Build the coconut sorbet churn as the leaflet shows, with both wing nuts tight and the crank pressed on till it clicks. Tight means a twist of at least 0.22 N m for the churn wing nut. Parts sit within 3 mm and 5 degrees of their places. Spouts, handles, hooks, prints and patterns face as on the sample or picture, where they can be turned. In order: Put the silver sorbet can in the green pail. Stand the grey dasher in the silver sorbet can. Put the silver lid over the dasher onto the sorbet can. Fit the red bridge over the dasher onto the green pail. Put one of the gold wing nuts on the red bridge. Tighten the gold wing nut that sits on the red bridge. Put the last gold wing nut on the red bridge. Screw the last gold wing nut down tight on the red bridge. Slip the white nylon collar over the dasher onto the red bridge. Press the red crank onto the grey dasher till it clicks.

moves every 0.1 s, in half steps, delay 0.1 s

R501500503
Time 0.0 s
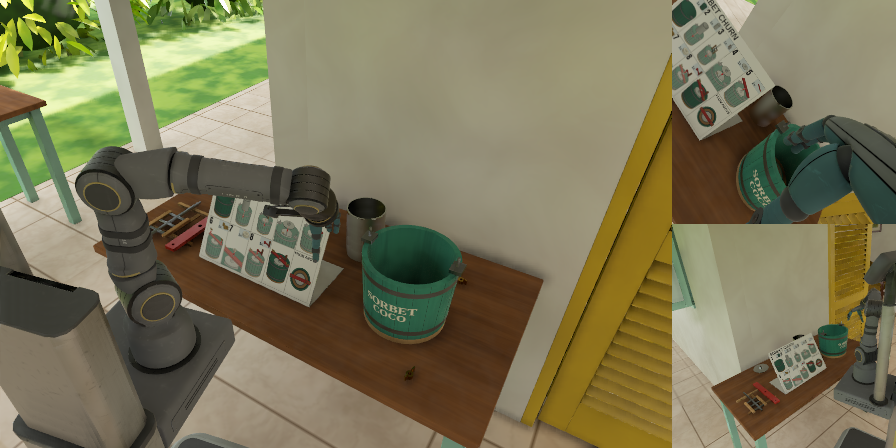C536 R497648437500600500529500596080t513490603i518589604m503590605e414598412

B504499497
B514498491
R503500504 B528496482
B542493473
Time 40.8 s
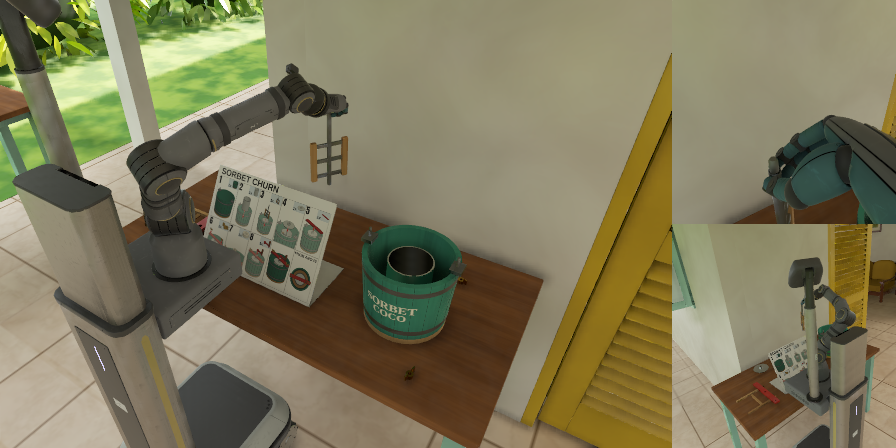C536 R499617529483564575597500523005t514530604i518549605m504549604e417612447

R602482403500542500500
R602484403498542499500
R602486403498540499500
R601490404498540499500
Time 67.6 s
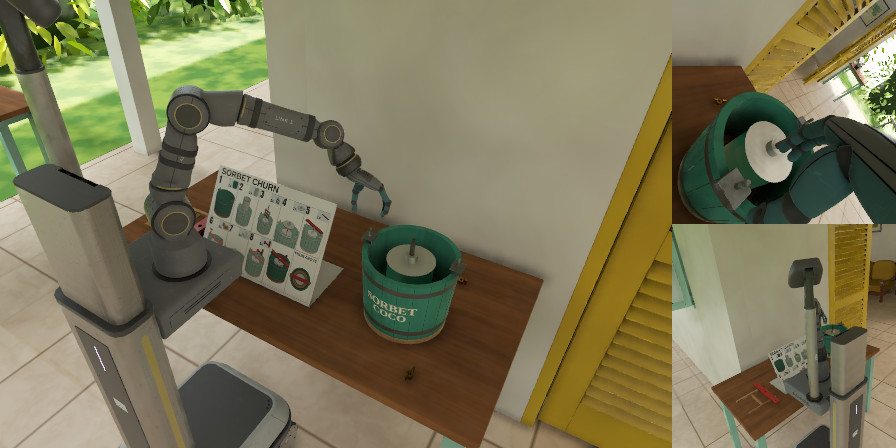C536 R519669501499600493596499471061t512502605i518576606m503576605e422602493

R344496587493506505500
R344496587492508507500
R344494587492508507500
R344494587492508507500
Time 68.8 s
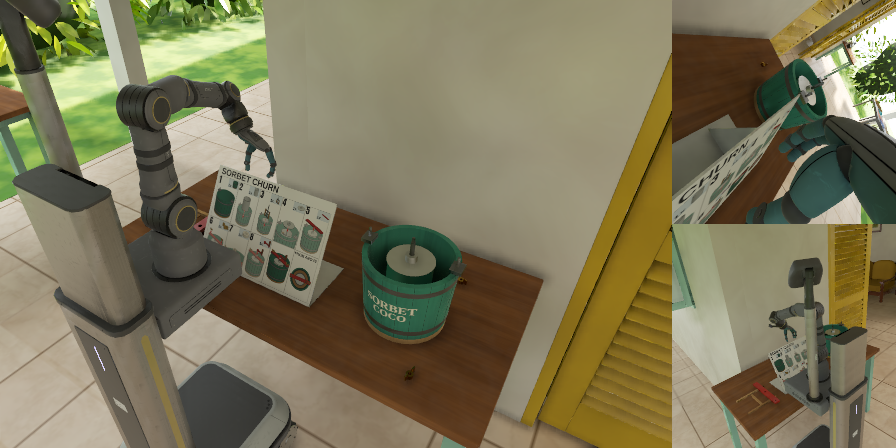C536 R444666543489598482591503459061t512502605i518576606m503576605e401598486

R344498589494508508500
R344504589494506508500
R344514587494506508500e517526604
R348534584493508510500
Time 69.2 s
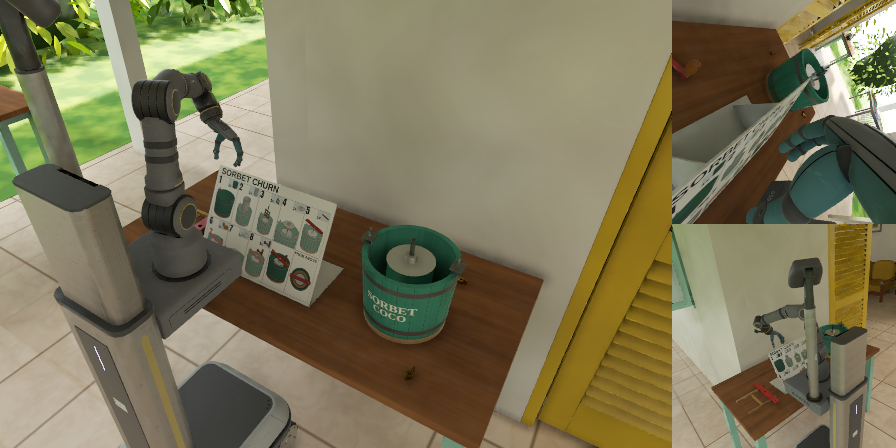C536 R419665557485597479590504456061t512502605i518576606m503576605e403599498

R357556580493508510500
R374588571493508510500
R391616559494506508500
R417644544494506506500
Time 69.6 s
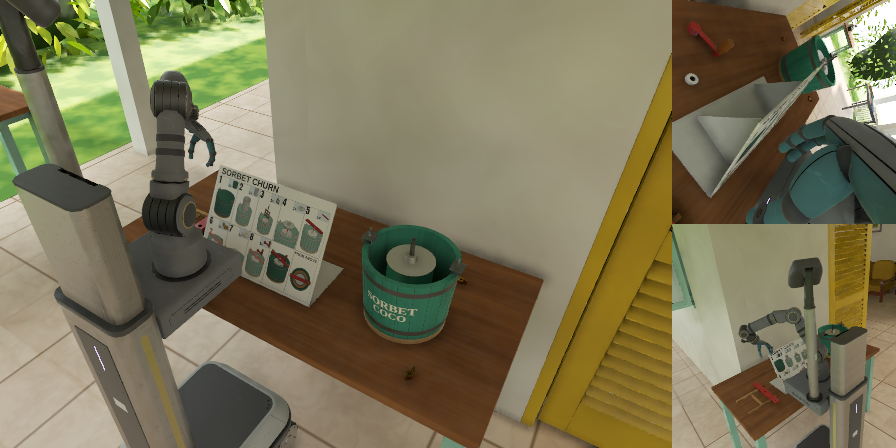C536 R396675569480595475588506452061t512502605i518576606m503576605e405606517

R443662531496506507500
R467674519496508507500
R484676509496506507500
R494670503497506505500e502582564
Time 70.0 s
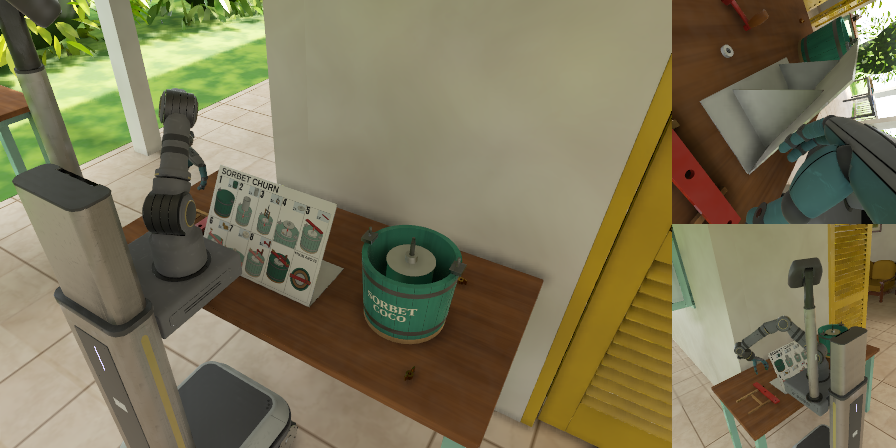C536 R386701575477593473586507449061t512502605i518576606m503576605e402618532

R498656499497504505500e504582556
R501624498
R503588499
R503550499
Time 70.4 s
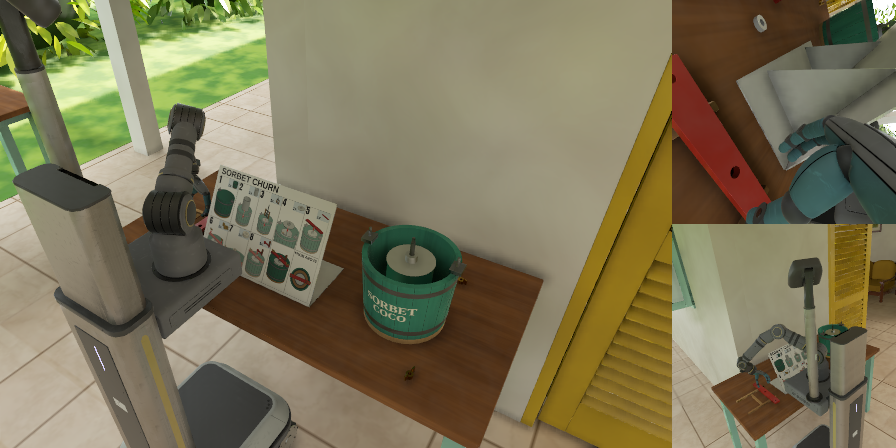C536 R386725575474592471584508447061t512502605i518576606m503576605e402631542

hold
hold
hold
hold
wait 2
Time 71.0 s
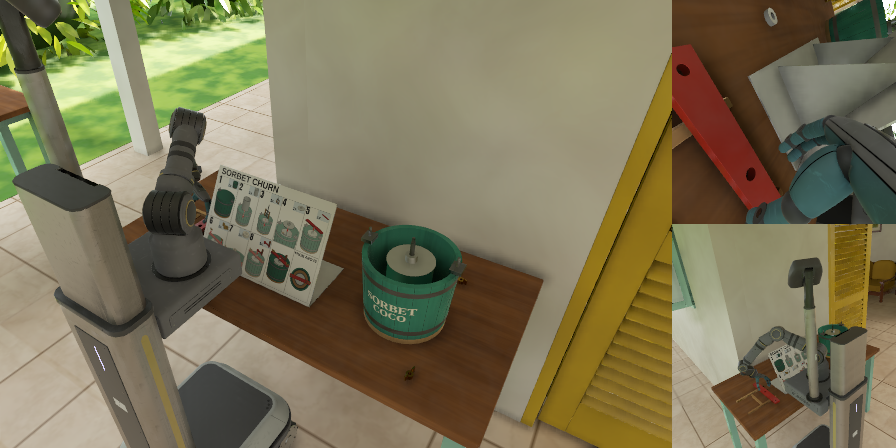C536 R386729575474592472584508447061t512502605i518576606m503576605e402635544

hold
R504498497
hold
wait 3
R501512498500502500500t500504500i500496500m500495500
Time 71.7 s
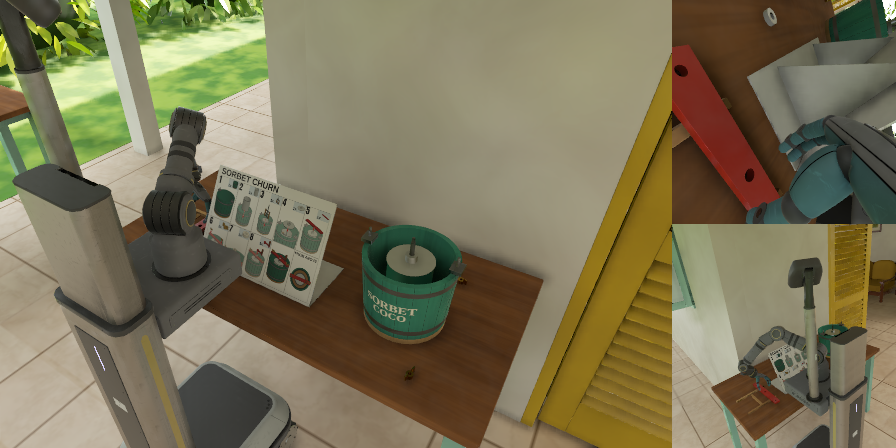C536 R386729574474592472584508447061t512502605i518576606m503576605e402635544

R502526496
R502542496t500504500i500496500m500495500
R502550496t500504500i500496500m500495500
R502546496t500504500i500496500m500495500
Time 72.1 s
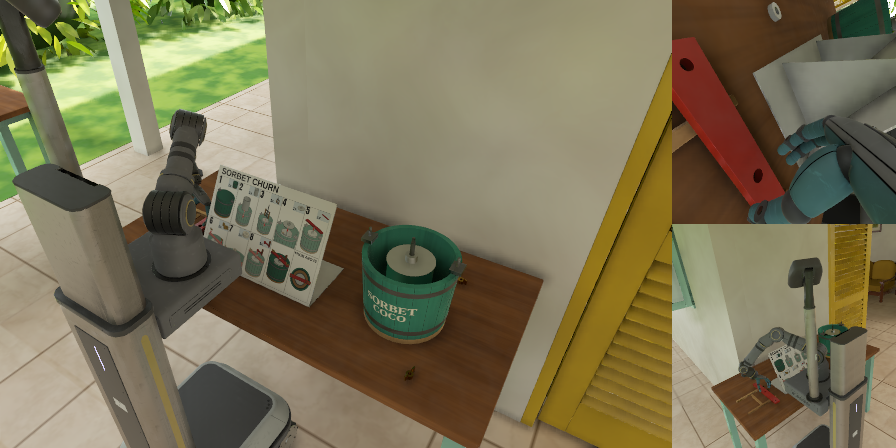C536 R386734574473592472584508446052t513506605i518572606m503571605e402637545

R501536498t500504500i500496500m500495500
R501520498t500504500i500495500m500495500
Rt500504500i500495500m500495500
Rt500504500i500495500m500495500
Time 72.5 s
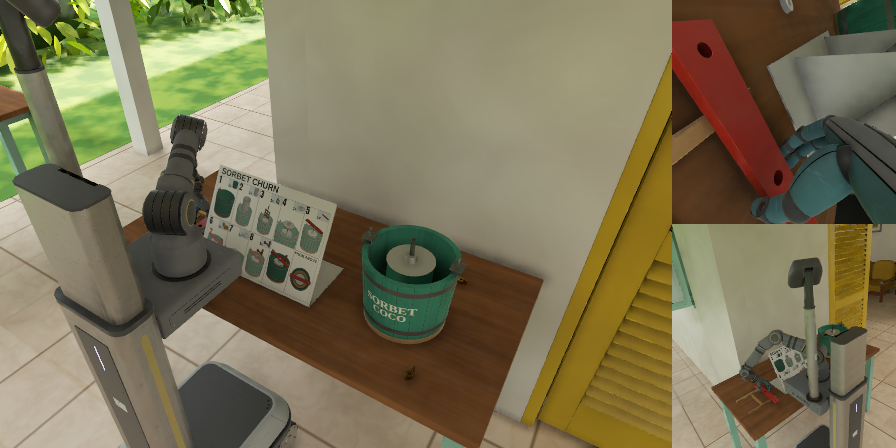C536 R386739574473592472584508446042t513511605i518567606m504565605e401641546

Rt500504500i500494500m500495500
Rt500504500i500494500m500501500
Rt500501500i500494500m500501500
Rt500506499i500496499m500497499
Rt501512498i499493498m500494499
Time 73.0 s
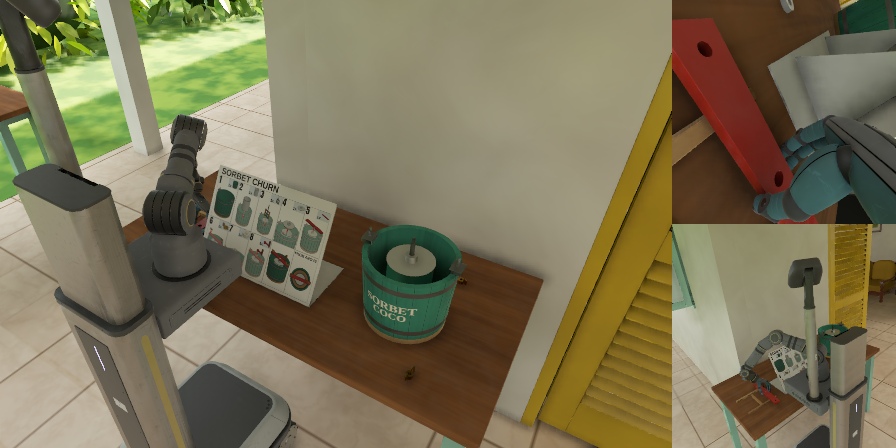C536 R386740574473592472584508446035t513514605i518561606m503562605e401641546

Rt501518496i499489497m500493498
hold
Ri500488497m500493498
hold
R502488501
R502472501
R502444501500498500500
R503416499500494500500
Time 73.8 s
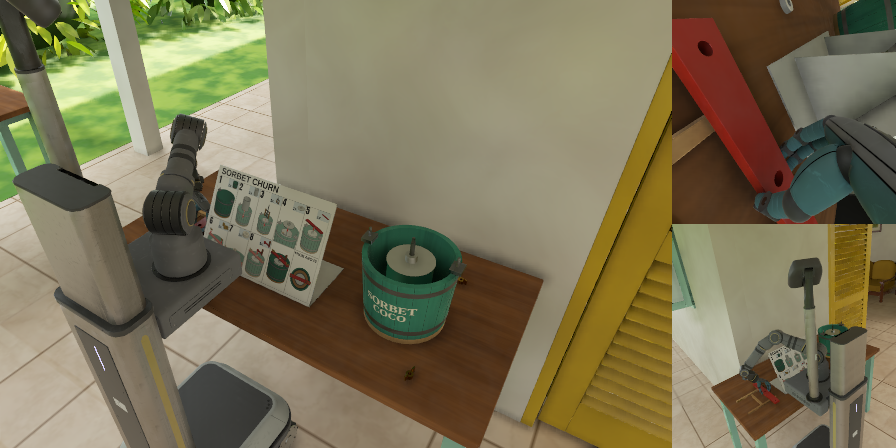C536 R386739574473592472584508446033t513515604i518561605m503561605e401640546

R502386501500488500500e509432466
R500364500500484500500e509424457
R502350501500480500500
R503344499500478500500
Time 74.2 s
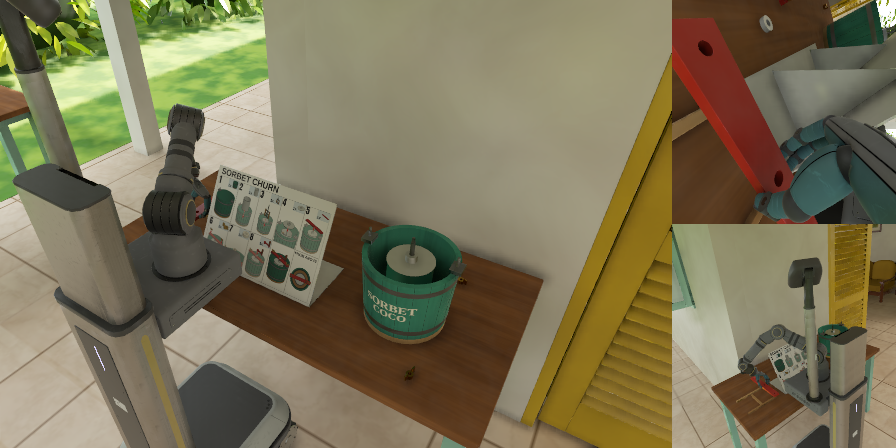C536 R386723574475592471587508451033t513515604i518561605m503561605e402630541

R505344498500476500500
R510344494500474500500
R523346487497474501500
R535350480497472501500
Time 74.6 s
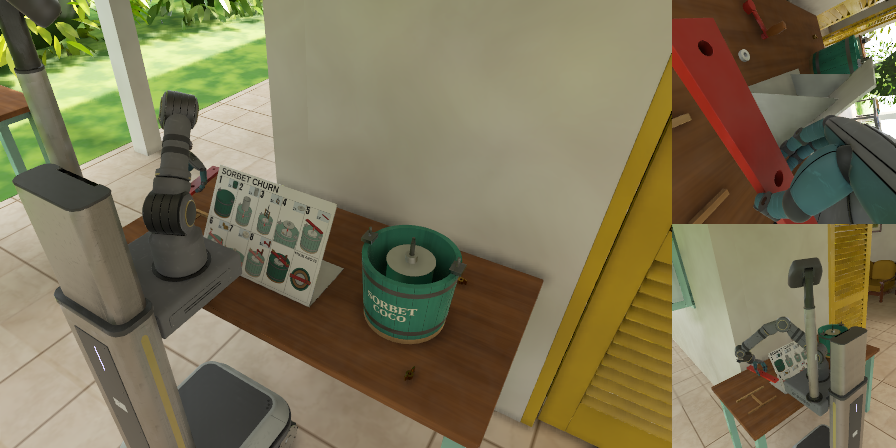C536 R387698574479593469592508462033t513515604i518561605m503561605e402618532

R557362469498472499500
R575376458500470500500
R596398447500468500500
R612420440500468500500
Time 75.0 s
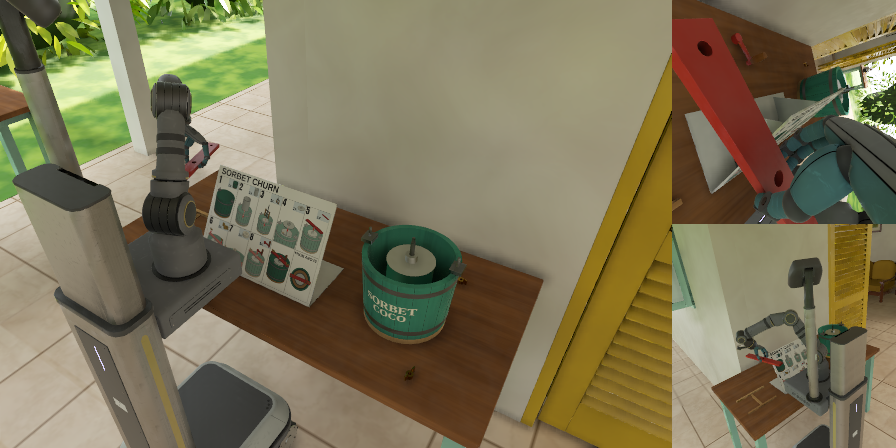C536 R394675570484592465597508477033t513515604i518561605m503561605e403608519

R624446435498468499500
R631466430498466499500
R635482427498466499500
R635492425500466500500
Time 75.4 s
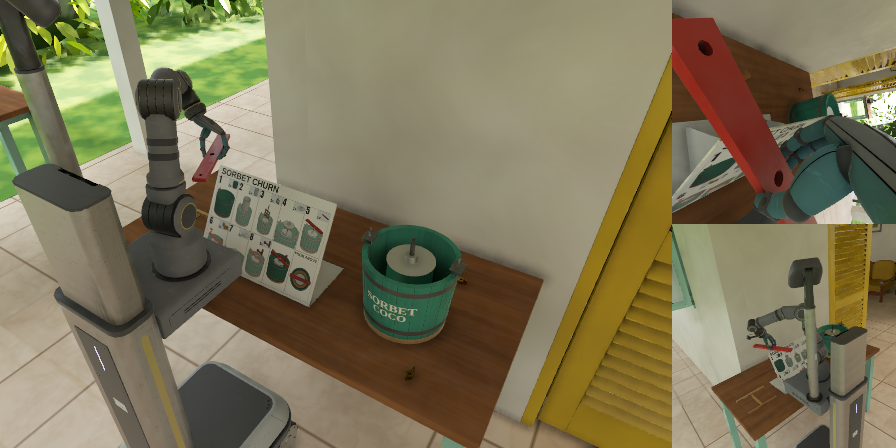C536 R413665560490592463600509495033t513515604i518561605m503561605e403600500

R635498425500466500500
R635502425500464500500
R637504426499464497500
R636504428499464497500
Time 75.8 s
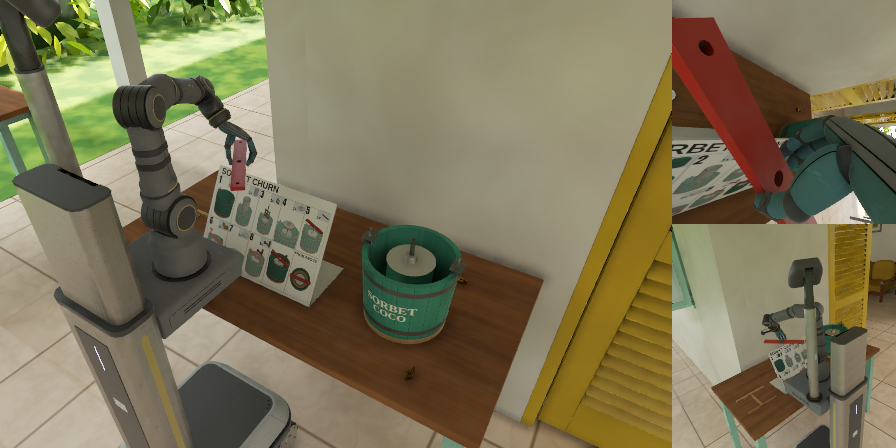C536 R435664548497592462599509515033t513515604i518561605m503561605e398598484

R636504428501466498500
R636502428500466500500
R637504426500466500500
R637502426500464500500
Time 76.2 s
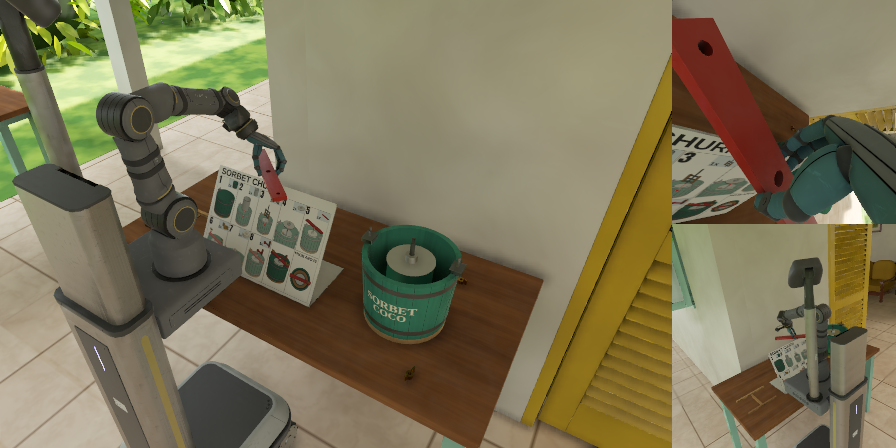C536 R457665536505592462594509533033t513515604i518561605m503561605e395599475

R637504426501464498500
R637502426501466498500
R637502426501468498500
R639502427499468497500
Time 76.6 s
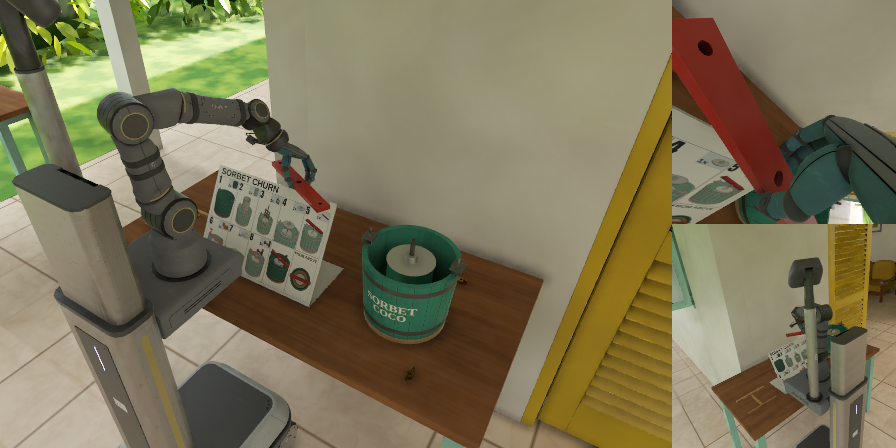C536 R479666523512593464585509551033t513515604i518561605m503561605e396599474

R639504427499468497500
R639504427499470497500
R640502425499472497500
R643500424500472496500
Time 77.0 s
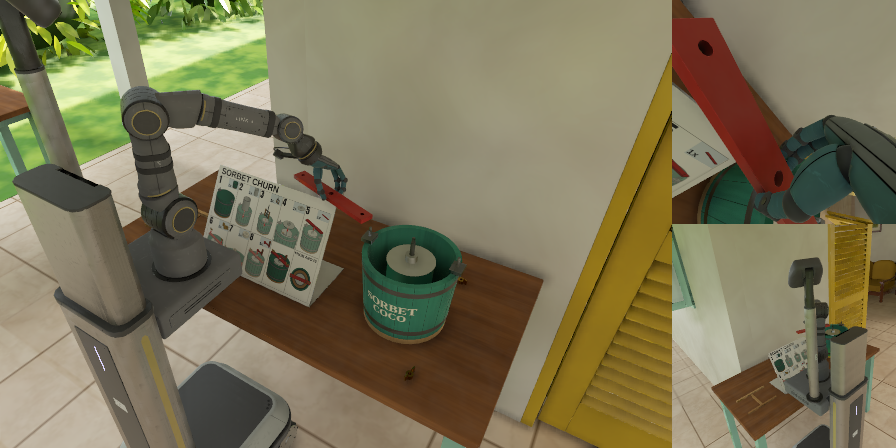C536 R501667512517593467575510566033t513515604i518561605m503561605e405598481

R644498425500474496500
R643502427500474496500
R640506430500474496500
R637512431499474497500
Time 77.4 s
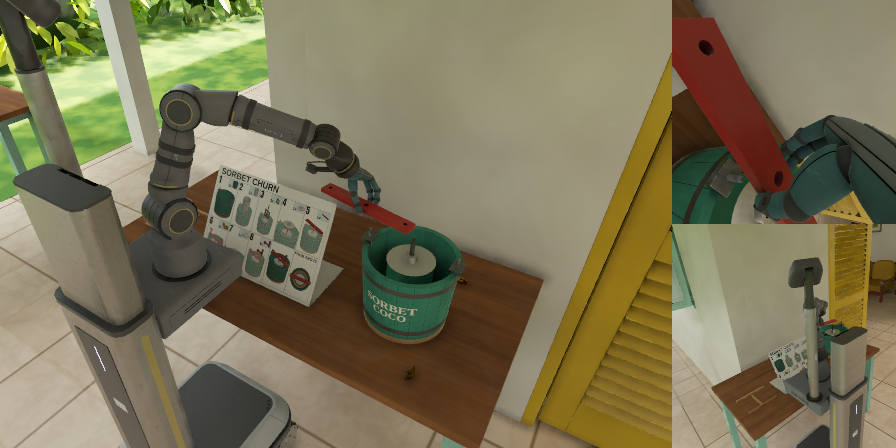C536 R523667499522593470565509576033t513515604i518561605m503561605e422602496

R624518437501478498500
R608526447501482498500
R577532462501486498500
R545536479
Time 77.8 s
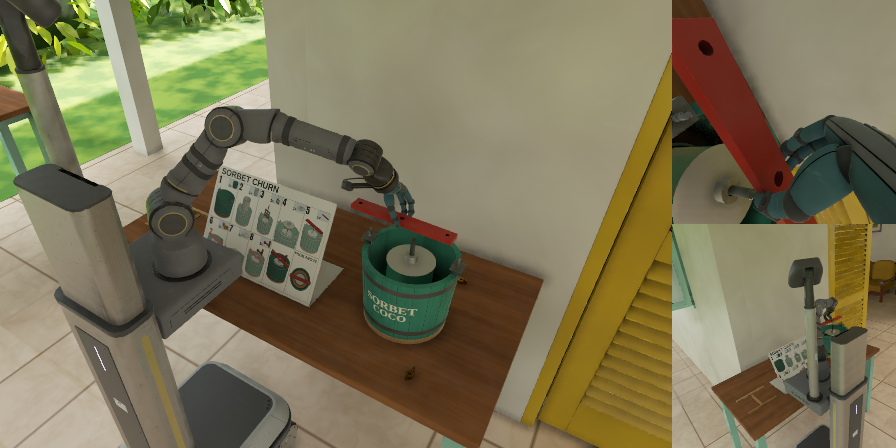C536 R544670488527592472555509583033t513515604i518561605m503561605e444614495

R520530493
hold
hold
R499500502
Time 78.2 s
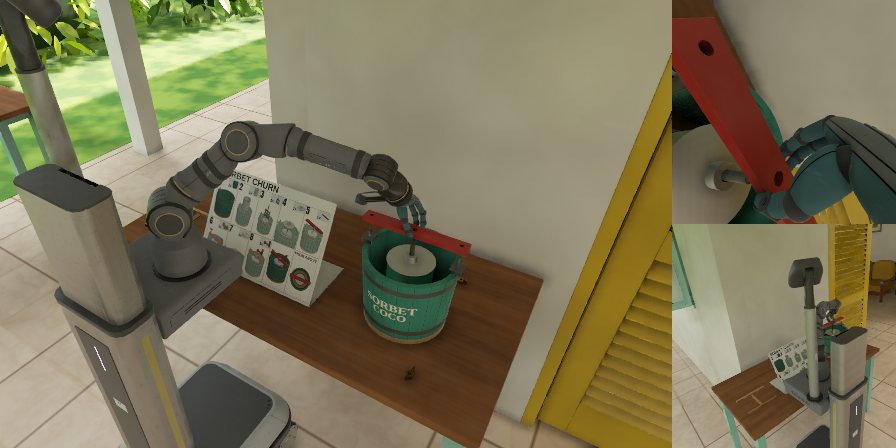C536 R550675485528592474552508585033t513515604i518561605m503561605e450620493

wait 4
R498498504
hold
Rt499517496
hold
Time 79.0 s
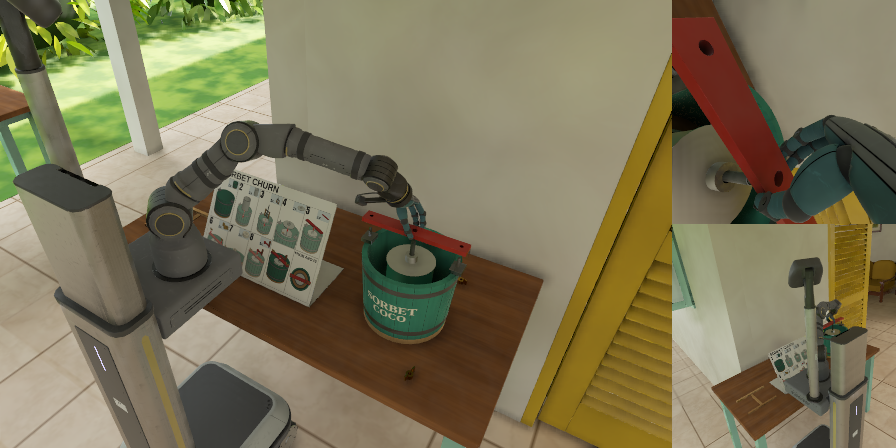C536 R550675485528592474552508585033t513515604i518561605m503561605e450620493

hold
R498500499
R497502496
R498506495
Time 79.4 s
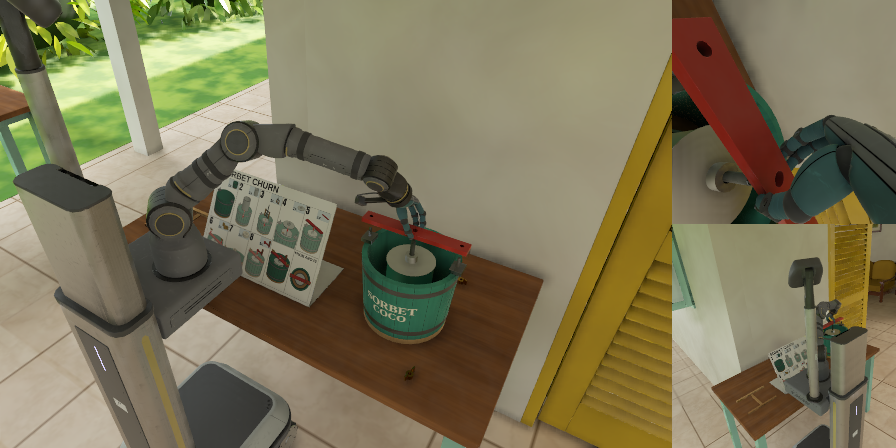C536 R550676485528592474552508585033t512515604i518560605m503561605e450620493

R498508495
R499510497t501517497
R498510499
R499512502
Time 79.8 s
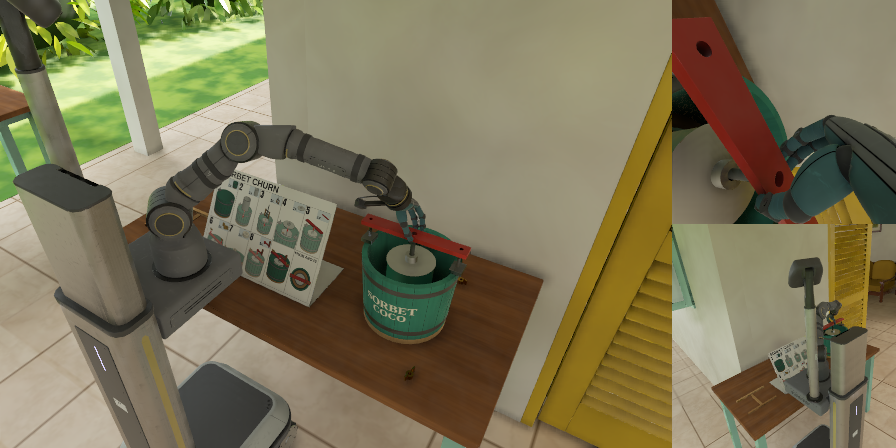C536 R550677484528592474552508585033t512515604i518560605m503561605e450620492

R499512502
R500512500
R500512500
R500512500
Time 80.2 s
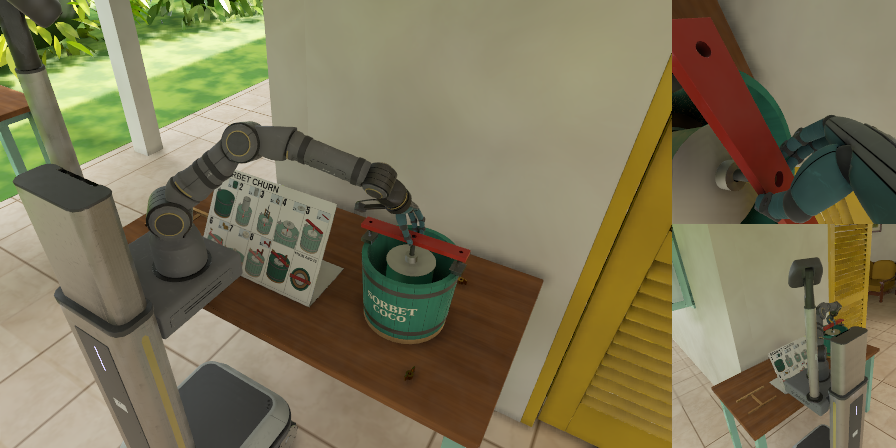C536 R550680484528592474552508585033t512515604i518560605m503561605e451620492

R499512502
R497510501
R497510501t502517496
R497510501
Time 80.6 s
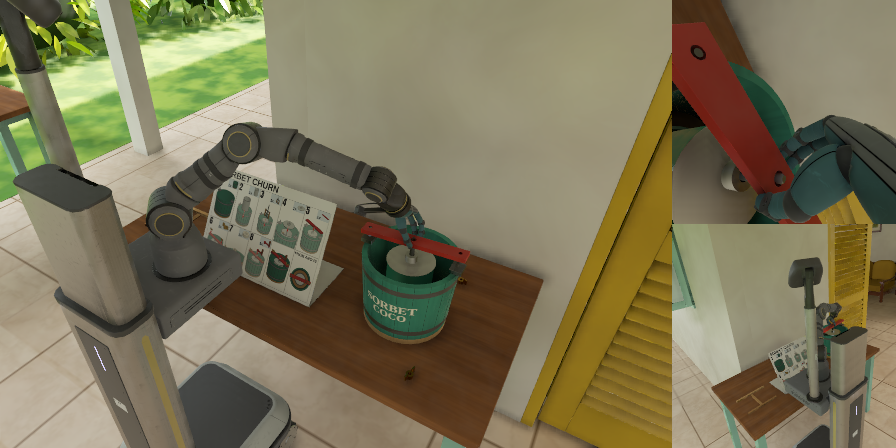C536 R550682484528592474552508585033t512515604i518560605m503561605e451621492

R497512501
R499512502
R500512500
R500512500
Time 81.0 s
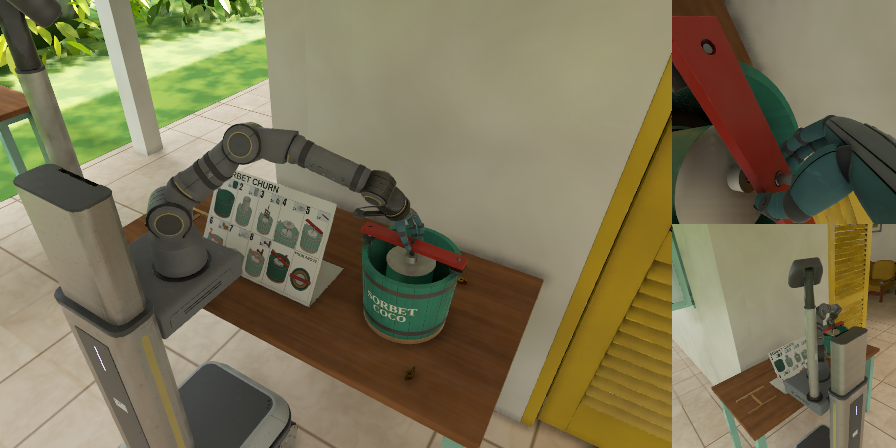C536 R550684484528592474552508585033t513515604i518560605m503561605e451621492

R500512500
R499510502
R499510502
R499508502
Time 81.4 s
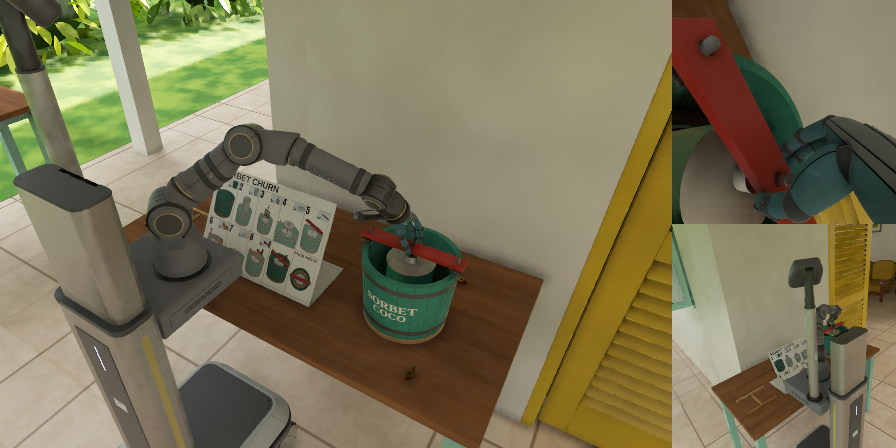C536 R550687484528592474552508585033t513515604i518560605m503561605e452621492

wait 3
Rt500509499i499495499m500497499
Rt500501500i500501500m500500501
R500498500t500499500m500501500
R500494500t500499500i501502500m500502500
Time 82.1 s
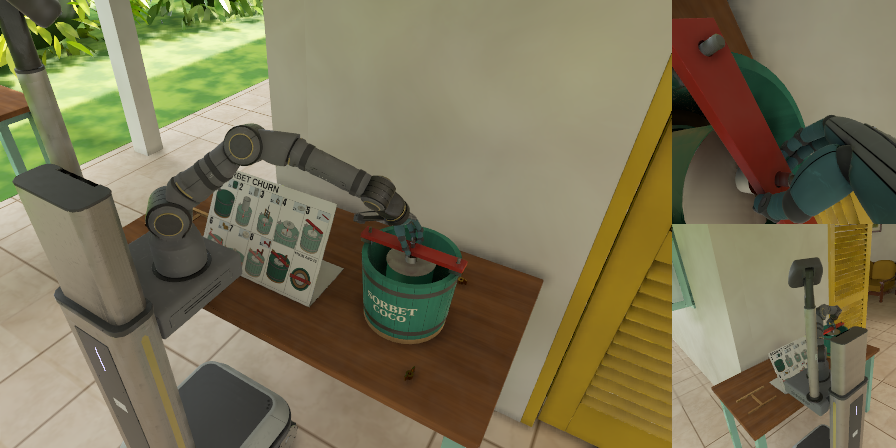C536 R550687484529592474552508585035t513513605i518561605m503561606e452622492

R500478500t500498500i500502500m500502500
R500456500t500498500i500503500m500503500
R499428502t500497500i500503500m500503500
R499412502t500499500i500503500m500503500
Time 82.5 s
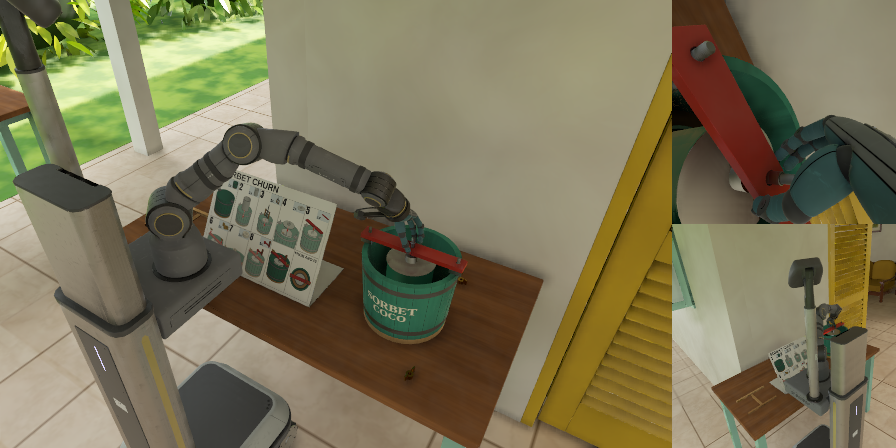C536 R550683484528592474552508585040t513511605i518564605m503564605e451621492

R499418502
R499436502t500501500m500502500
R500460500
hold
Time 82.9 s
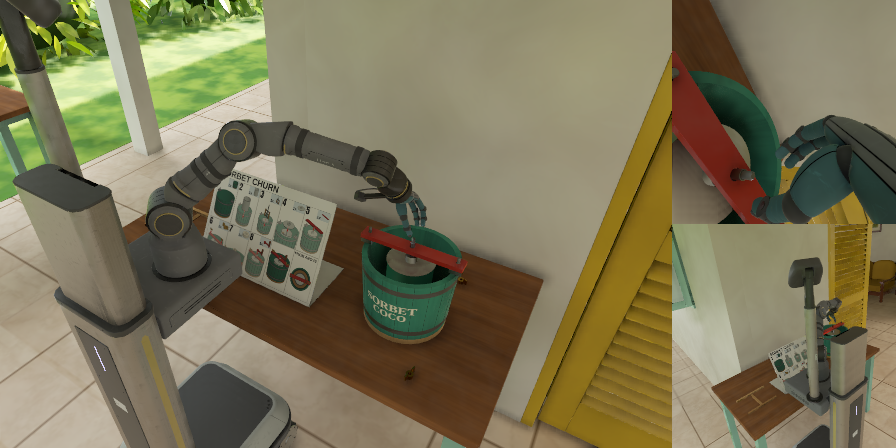C536 R549671484529592474552508585043t513511604i518566605m503567605e449619492

hold
Ri499501500
hold
hold
B500498500
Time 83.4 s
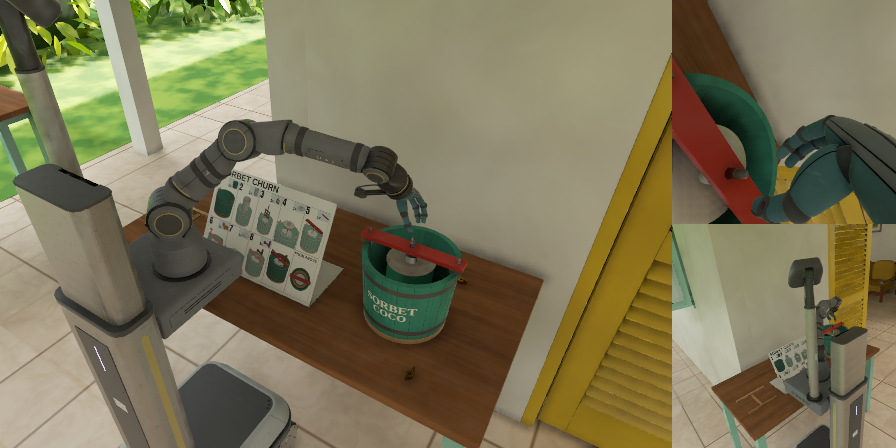C536 R549669484528592474552508585043t513511605i517567605m503567605e449619492

B500492500
B500482500
B500472501
B500463501
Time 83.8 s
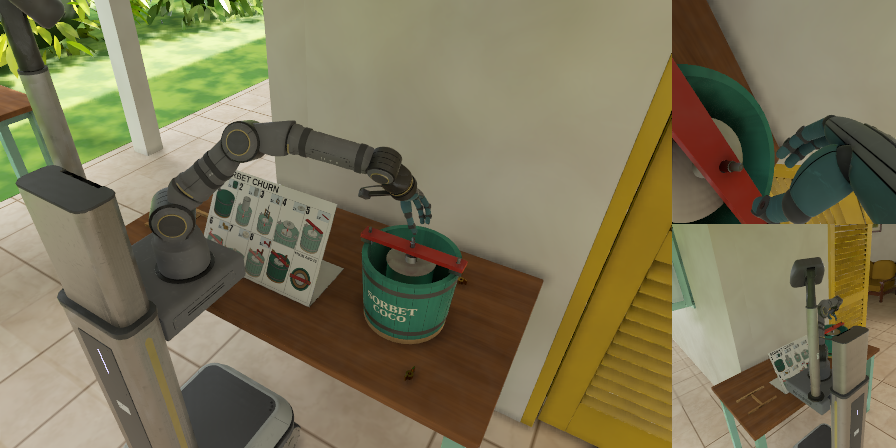C536 R553669482529592474552508585043t513511605i517567605m503567605e452619490

B501455501
B501447501
B500441501
B500436501
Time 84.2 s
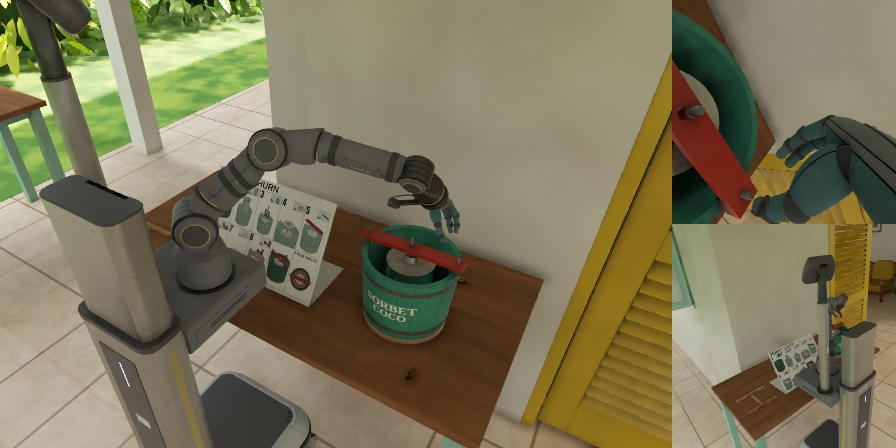C536 R570669473529592474552508585043t513511605i517567605m503567605e468619481

B500432501
B501429501
B501428501
B501428502
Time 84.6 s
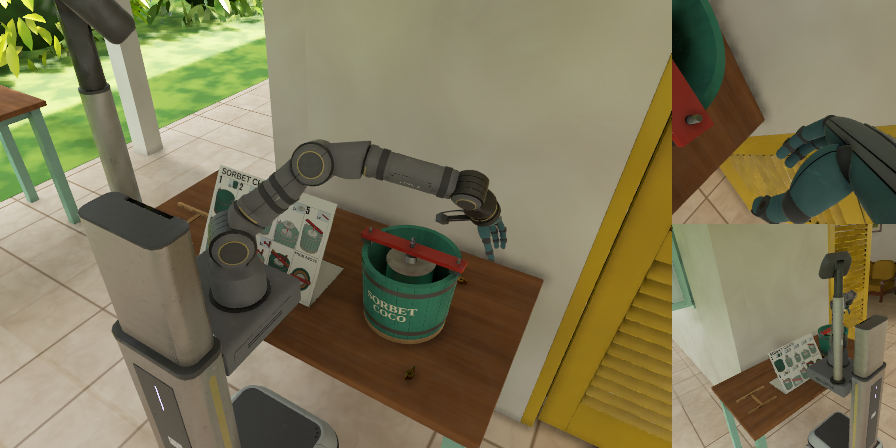C536 R595669458529592474551508585043t513511605i517567605m503567605e492619467

B500429502
B500432501
B500436501
B501441501
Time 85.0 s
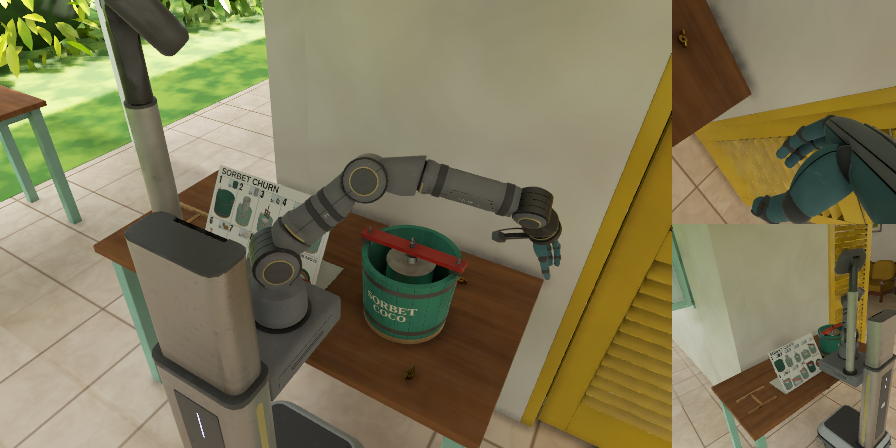C536 R620670444529592474551508586043t513511605i517567605m503567605e517619452

B501447501
B501454501
B500462501
B500471501
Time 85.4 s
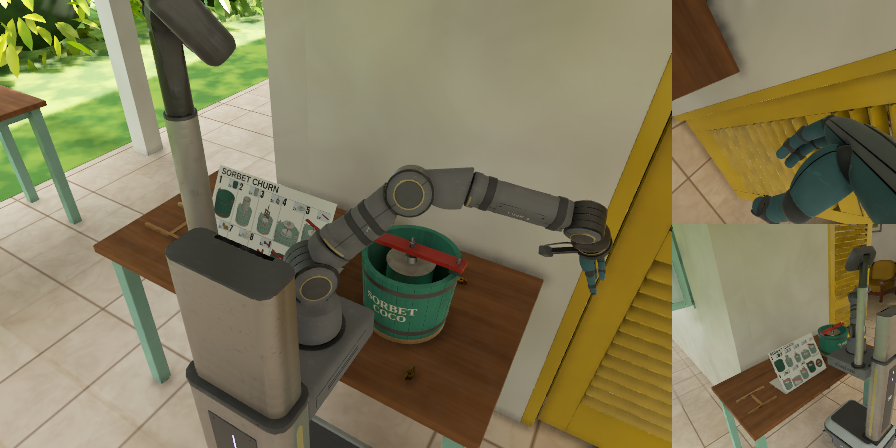C536 R639670434529592474551508586043t513511605i517567605m503567605e537619441

B500481500
B500491500
hold
hold
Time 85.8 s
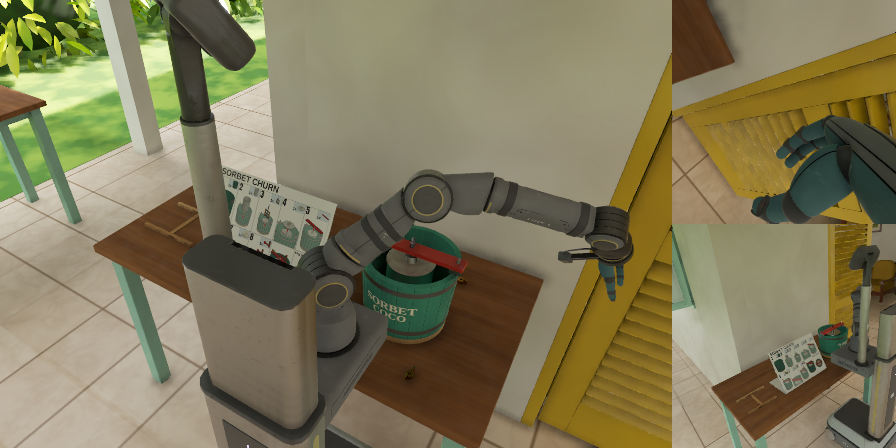C536 R645670431529592474551508586043t513511605i517567605m503567605e544619437

hold
hold
R490510519501498503500
R476522540504496505500
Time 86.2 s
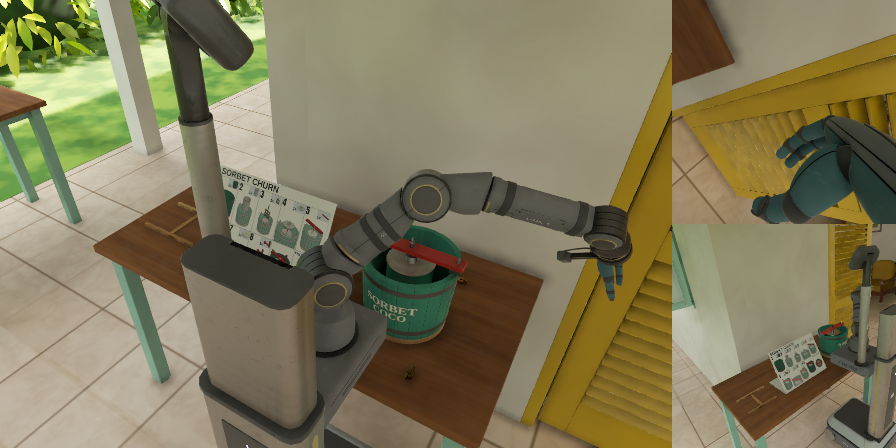C536 R645669431529592474551508586043t513511605i517567605m503567605e544619437

R459540571506492510500
R444554595510488515500
R434566614513484518500
R428572625515482522500
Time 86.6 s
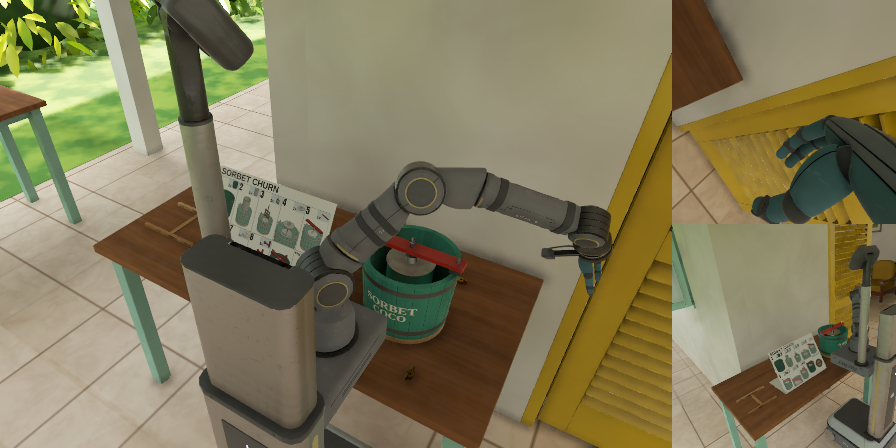C536 R638676443525595479546508588043t513511605i517567605m503567605e541616440

R426576629515480526500
R426576629514480528500
R426576629515478531500
R428576629515478531500
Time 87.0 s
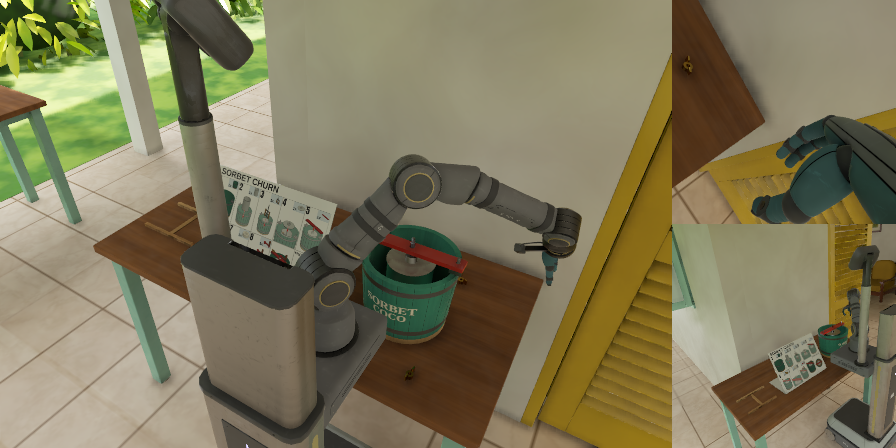C536 R626689463513599489535506593043t513511605i517567605m503567605e539616444

R428578629514476533500
R428578629513476532500e522542544
R428580629513478532500
R427582627511478531500
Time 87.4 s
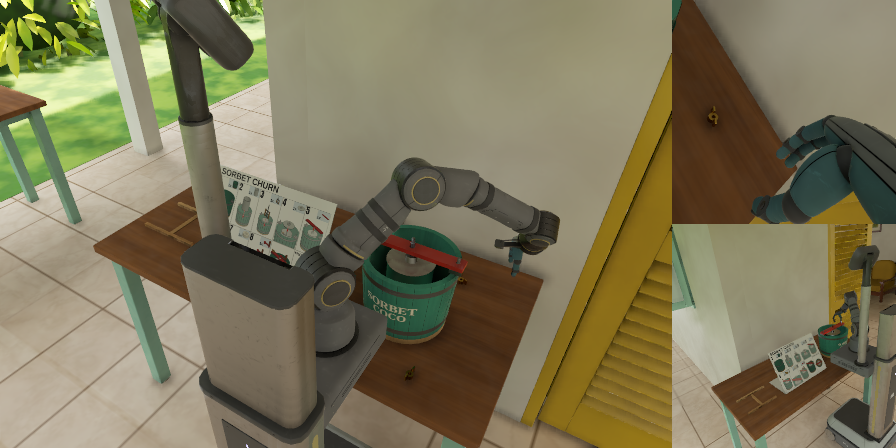C536 R614701485496600497522503598043t513511605i517567605m503567605e542620450

R430588626509480530500
R434594619507480529500
R441602605507484524500
R452604585505486521500
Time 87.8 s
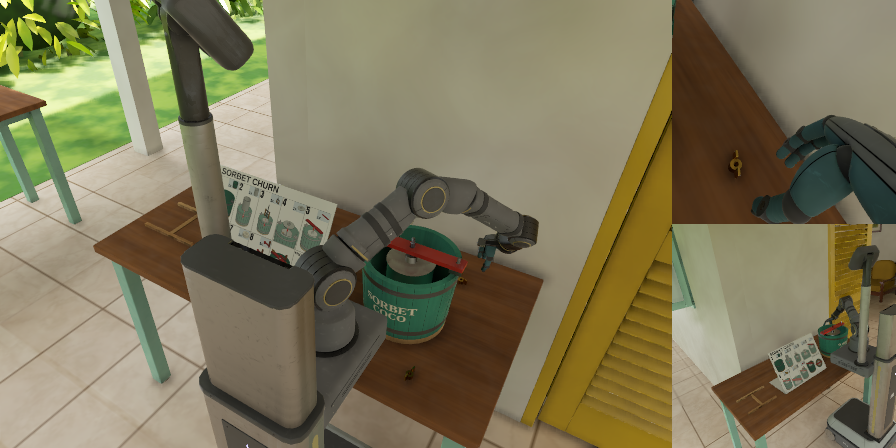C536 R602716505479598500510502599043t513511605i517567605m503567605e546630457

R468592555504490514500
R481572531
R493544512
hold
